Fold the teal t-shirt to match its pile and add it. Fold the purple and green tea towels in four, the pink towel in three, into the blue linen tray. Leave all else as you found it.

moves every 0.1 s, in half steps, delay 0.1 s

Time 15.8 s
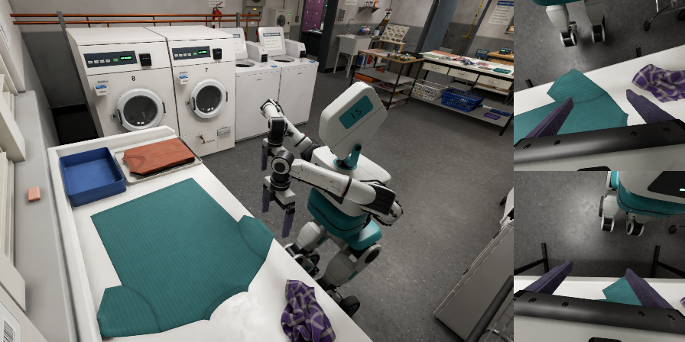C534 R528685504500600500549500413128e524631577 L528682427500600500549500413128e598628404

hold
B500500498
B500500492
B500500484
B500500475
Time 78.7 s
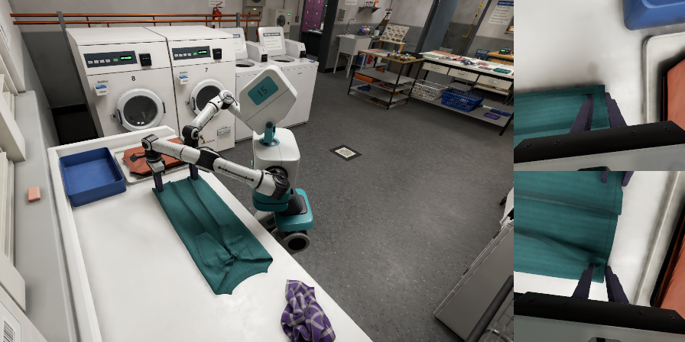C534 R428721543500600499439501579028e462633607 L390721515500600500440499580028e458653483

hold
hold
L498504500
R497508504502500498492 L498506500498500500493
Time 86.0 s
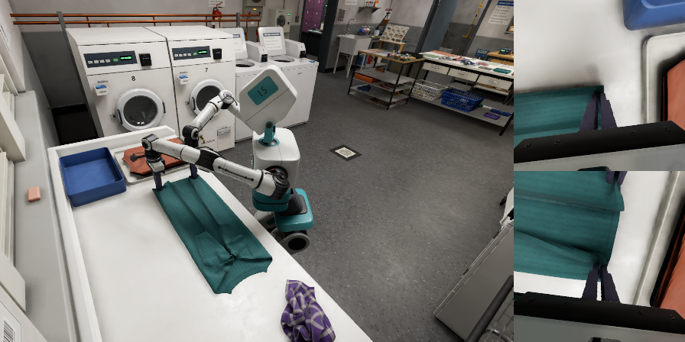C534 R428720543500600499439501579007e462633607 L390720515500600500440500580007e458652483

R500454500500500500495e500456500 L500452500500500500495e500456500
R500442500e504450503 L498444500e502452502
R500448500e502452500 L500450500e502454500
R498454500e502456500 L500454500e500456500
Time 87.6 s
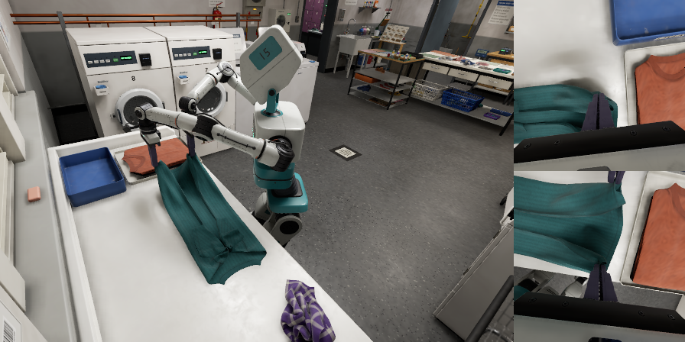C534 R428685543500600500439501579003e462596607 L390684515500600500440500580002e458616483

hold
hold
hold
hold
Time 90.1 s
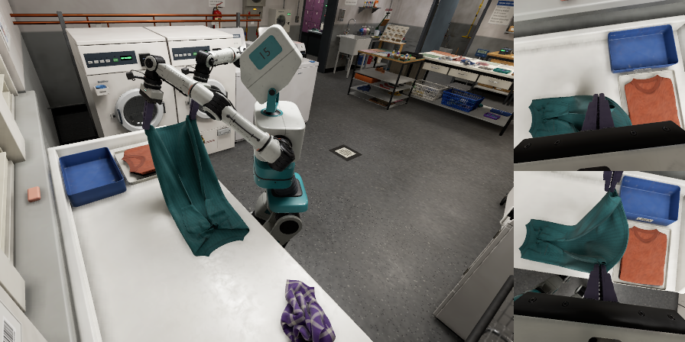C534 R431634544476595481440500580003e482580622 L389634511476595482439500579002e468599494

R500500500500500502500
hold
hold
R500500500
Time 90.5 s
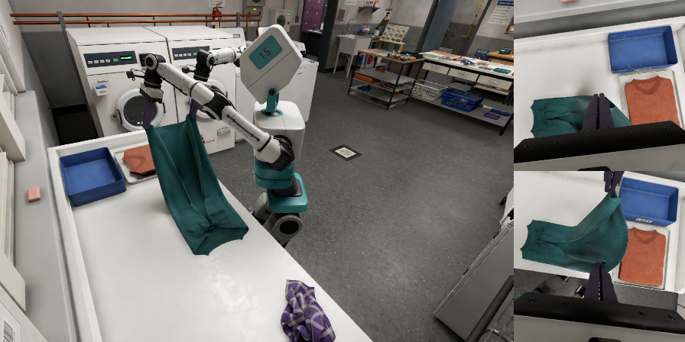C534 R431634544475595481439500580003e483580622 L389634511475595481439500579002e469598494

hold
hold
hold
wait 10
R500486500502500502500 L498484500504502503500
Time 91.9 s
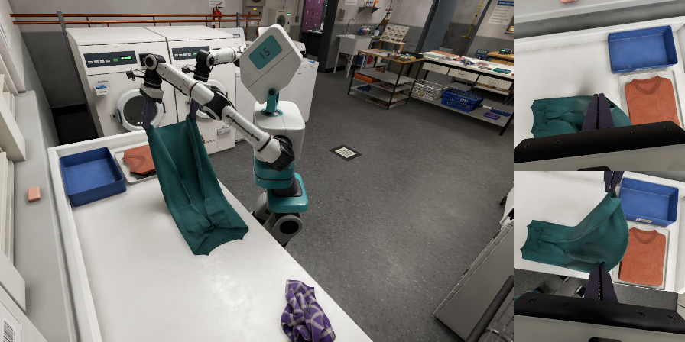C534 R431634544475595482440500580003e483580622 L389634511475595481439500579002e469598494

R502470500507502505500 L496470499507502505500
R504460501511502508500 L496462497511502508500
R504462501515502510500 L497462495513504510500
R504470503516504512500 L498468498514504512500
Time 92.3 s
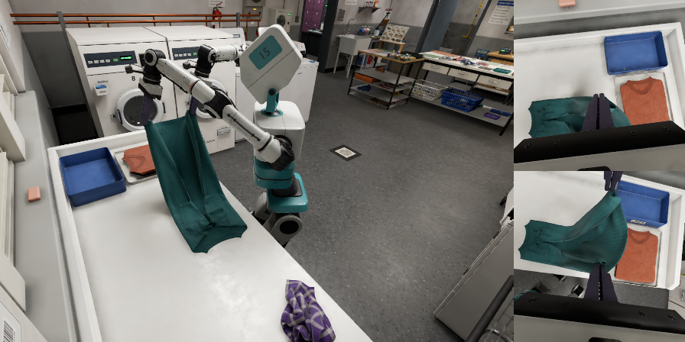C534 R432627544471595487440492580003e485578619 L388628511471595487440492580002e469596492

R504482501514504512500 L500482498516504512500
R505500497511502506500 L503500496513502506500
R505518495508500499500 L503516494508502499500
R507540491505500495500e496500487 L507540491505502495500
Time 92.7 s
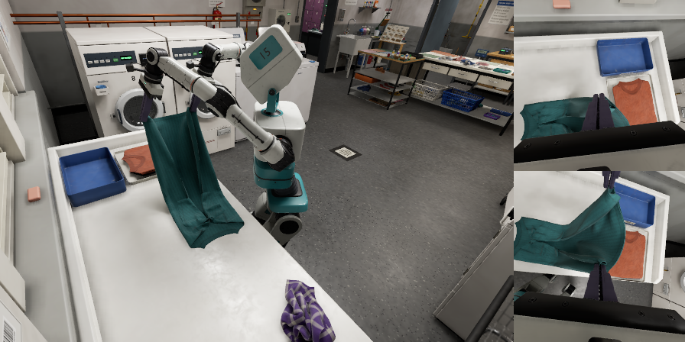C534 R433625543465594497443481580003e488574613 L389625510465594497442481580002e474589479

R512556486501500492500e491502489 L512556484503500492500e506496456
R517558478501500492500 L517558476501500492500
R520552474501500490500 L520550474501500490500
R522544471499500490500 L522544471501500490500
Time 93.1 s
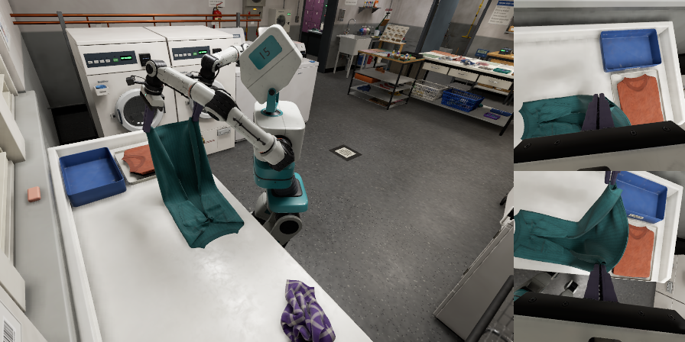C534 R436637540470595499442483579003e486574610 L392636506470595499442483580002e475588470

R525536467499500490500 L525538467499500490500
R530530462499500490500 L530530462499500490500
R532526458499500490500 L532526460500500488500
R532522458499500490500 L532522458500500488500
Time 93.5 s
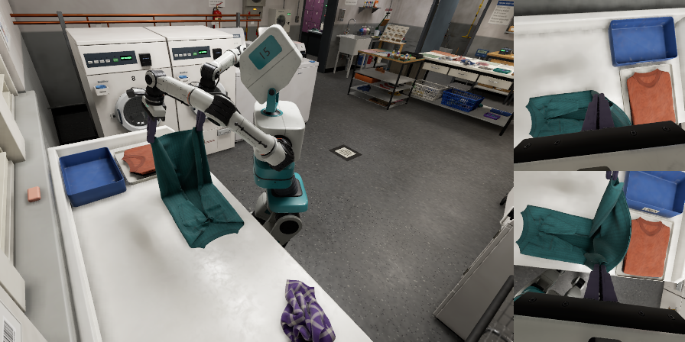C534 R442644532478597499441487580003e482576604 L397644498477597499441487579002e476589461

R532518458499500490500 L532518458500500488500
R532512458499500490500 L532512458502500488500
R532510456500500488500 L534510456502500488500
R532510456500500488500 L535510454500500488500
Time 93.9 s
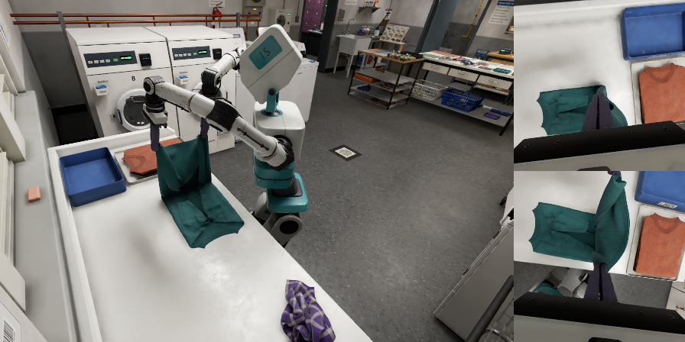C534 R449648523485599499440492580003e480577596 L404648489486599500440491579002e478590453

R534510456500500488500 L532510456500500488500
R534512456499500490500e500506458 L532512458499500490500
R532514456499500490500 L532514458499500490500
R530516458499500492500 L534516456499500490500
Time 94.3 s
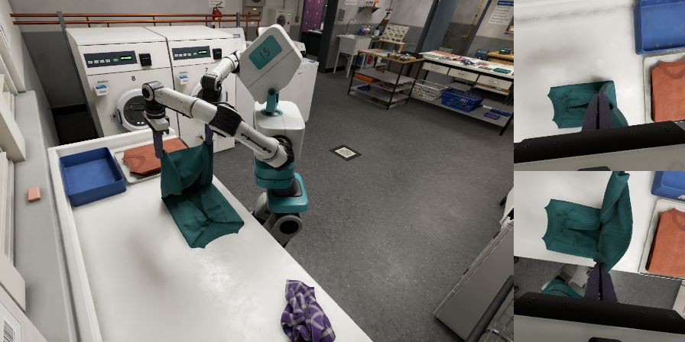C534 R456650513494600500440497580003e479579587 L411651480493600500439496579002e481591445

R530518460499500492500 L530516460501500492500
R525514467499500492500 L525514467501500492500
R517510476 L517512476
R510506489 L510508489499500496500
